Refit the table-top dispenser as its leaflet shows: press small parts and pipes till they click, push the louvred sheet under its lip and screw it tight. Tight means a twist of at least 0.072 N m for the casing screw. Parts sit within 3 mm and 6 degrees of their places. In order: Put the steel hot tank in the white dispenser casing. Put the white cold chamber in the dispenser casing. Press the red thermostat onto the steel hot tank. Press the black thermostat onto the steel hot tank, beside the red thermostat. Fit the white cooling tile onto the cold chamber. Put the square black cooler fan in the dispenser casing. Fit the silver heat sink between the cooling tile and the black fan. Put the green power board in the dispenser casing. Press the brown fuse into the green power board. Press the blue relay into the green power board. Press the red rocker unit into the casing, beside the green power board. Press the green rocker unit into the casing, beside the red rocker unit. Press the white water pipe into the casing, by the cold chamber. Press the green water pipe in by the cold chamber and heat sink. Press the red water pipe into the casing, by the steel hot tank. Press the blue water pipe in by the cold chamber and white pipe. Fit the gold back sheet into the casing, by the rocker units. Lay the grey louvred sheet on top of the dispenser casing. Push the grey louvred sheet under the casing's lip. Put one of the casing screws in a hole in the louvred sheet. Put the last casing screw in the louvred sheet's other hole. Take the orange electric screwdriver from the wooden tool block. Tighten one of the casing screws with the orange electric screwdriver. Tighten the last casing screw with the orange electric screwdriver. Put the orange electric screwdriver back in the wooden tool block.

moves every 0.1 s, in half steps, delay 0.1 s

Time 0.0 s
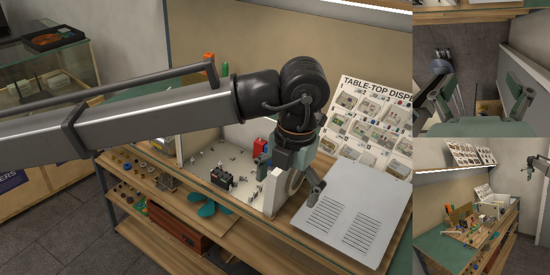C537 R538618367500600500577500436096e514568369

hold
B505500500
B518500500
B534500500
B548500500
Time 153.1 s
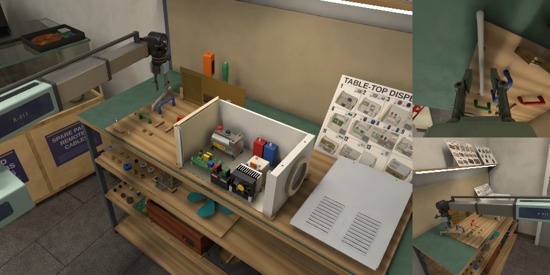C537 R446690603497600494595501470038e435632584

R501548503
R499538502501502503500
hold
hold
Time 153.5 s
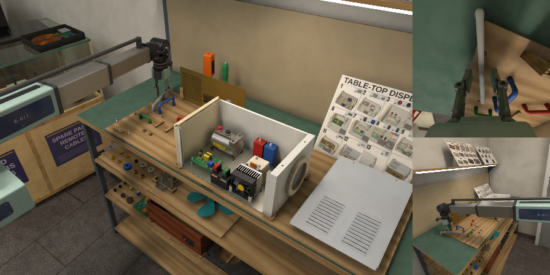C537 R446696603495600494595503469038e436637585

hold
hold
R502500501500500500462
hold
hold
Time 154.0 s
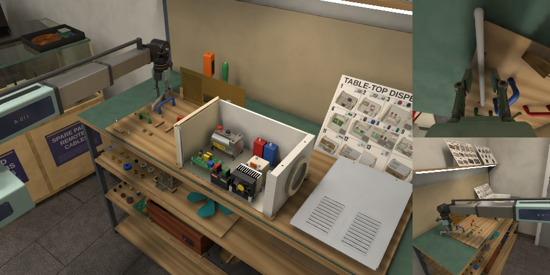C537 R446697603495600494595503469028e436638585

hold
hold
hold
R500498500
R500480500
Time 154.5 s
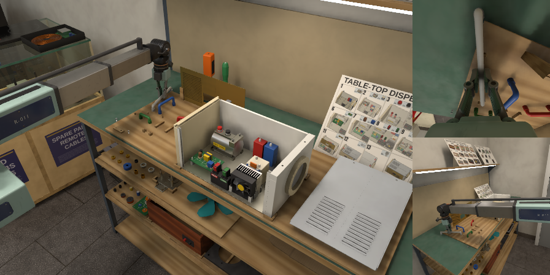C537 R446697603495600494595503469010e436638585

R498458499500498500500
R499428497501494498500
R502404497501490498500
R509378489501482498500
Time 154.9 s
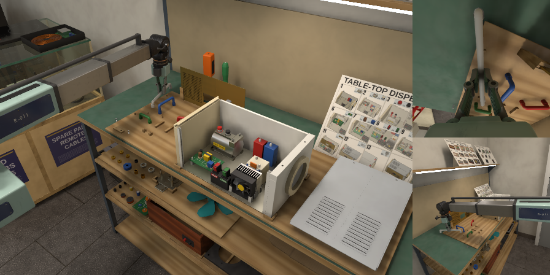C537 R446688603496600495596502471010e436630584

R517360480500478500500
R530352459500472500500
R543356442500468500500
R559372419501462498500
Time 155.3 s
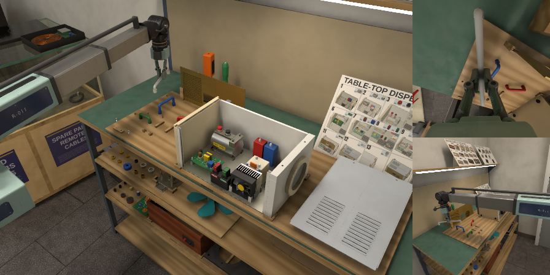C537 R450665598497600495599502485010e438610580

R575392401503460499500
R587420384503458499500
R596440374503458499500
R600462367501456498500
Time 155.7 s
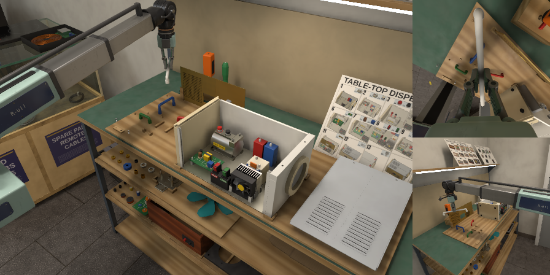C537 R461650583498600496600502505010e446598568

R601472365501454498500
R602480363501454498500
R602482363503454499500
R602482363503454499500
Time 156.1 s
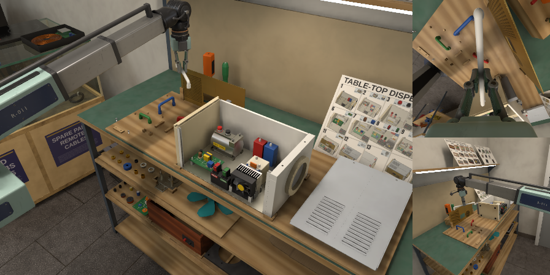C537 R479645559500600497594501533010e462593543

R602482363503454499500
R602482363503456499500
R602484363500458500500
R602484363500460500500
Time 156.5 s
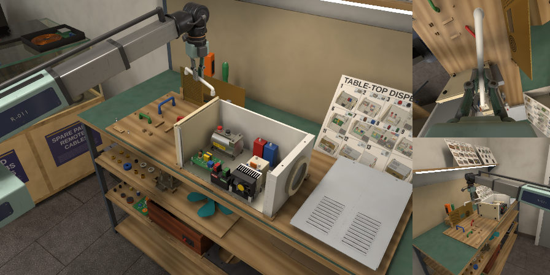C537 R494643539500600499585501553010e473591527

R602484363500462500500
R602482363502466501500
R602482363502468501500
R602484363500474500500
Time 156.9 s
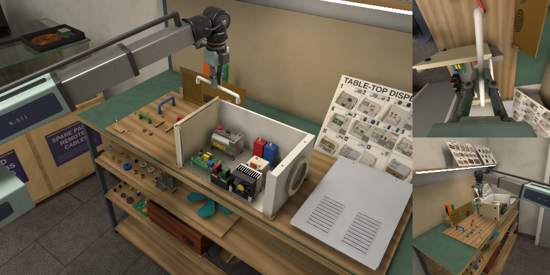C537 R511640517500600500572500570010e488588507

R602490363500480500500
R600504364
R599522366
R592554376
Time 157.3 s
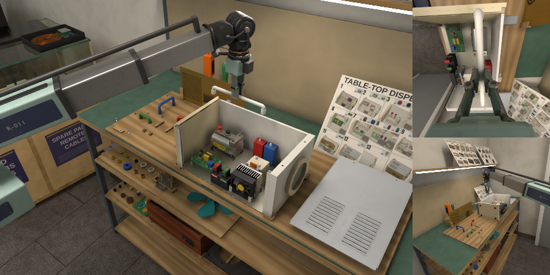C537 R529640492499600500564500577010e507587483

R581584390
R563610417
R544620440
R525614466
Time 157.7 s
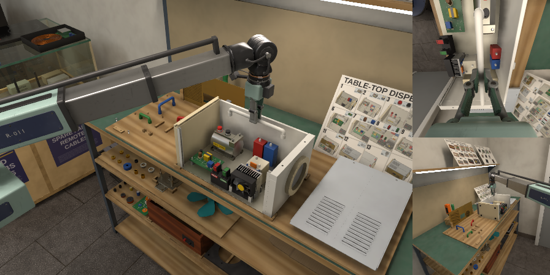C537 R541655477499600500564501577010e517601470

R514598481
R507574493
R502552497
R501530498
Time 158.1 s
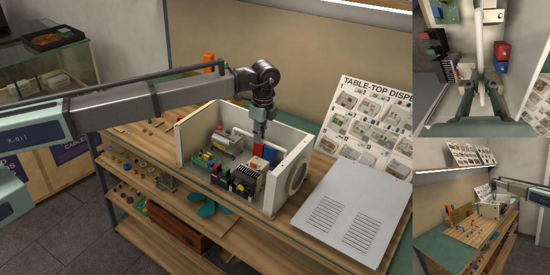C537 R543669474500600500564501577010e519613468

hold
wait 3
R500502500
R498506499
R498510499
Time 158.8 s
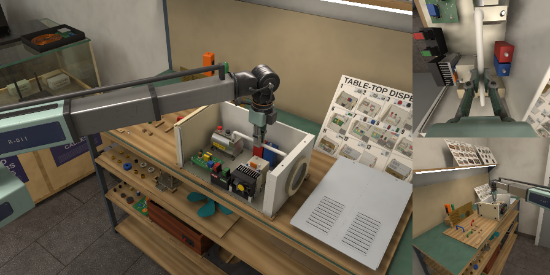C537 R543671474500600500564500577010e519615468

R500510500
R500510500
R499512502
R500514500
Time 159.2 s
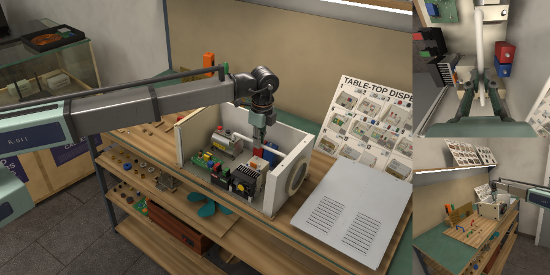C537 R542672474500600499564500577010e518616468

R500516500502500501500
R500518500
R500522500
R500524500
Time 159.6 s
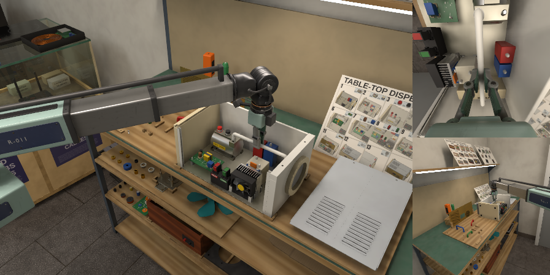C537 R542672474501600500564500577010e518616468

R502526501
R502528501
R502532501
R502504501
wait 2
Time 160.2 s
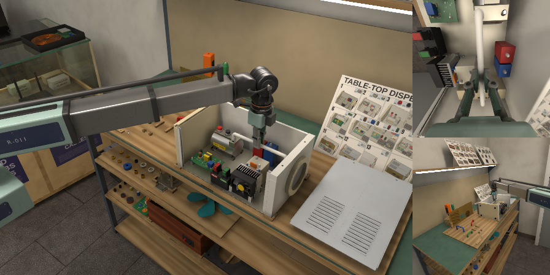C537 R542672474501600500564500577010e518616468

hold
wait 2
R500500500
R500498500
hold
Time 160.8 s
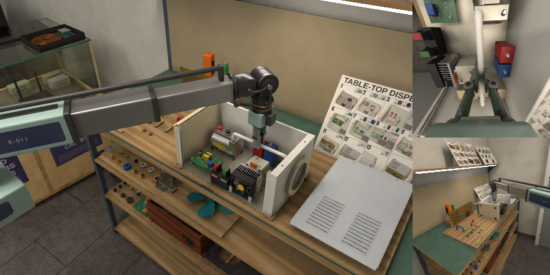C537 R542672474500600499564500577010e518616468

hold
hold
R499500502496500502500
R498500503492500505500
hold
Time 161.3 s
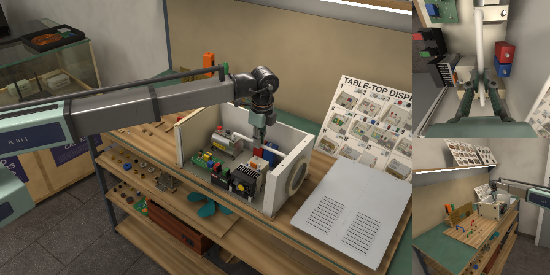C537 R542672474500600499564501577010e519616468

R498502503
hold
hold
R500500500
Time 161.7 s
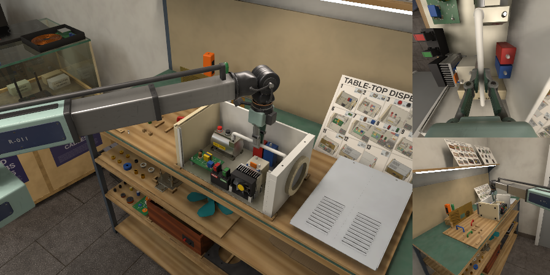C537 R542672475498600497564504577010e519616470

hold
R500502500
R500504500
R500508500
R501508498
R501510498
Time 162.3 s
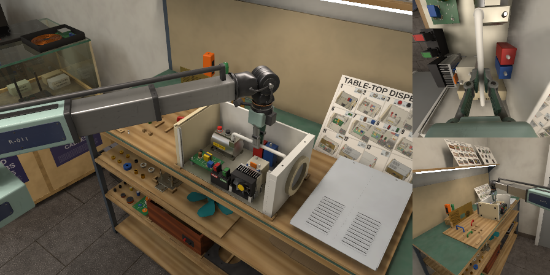C537 R542673475498600497564504577010e519617470

R500510500
R500510500
R502508501
R502508501
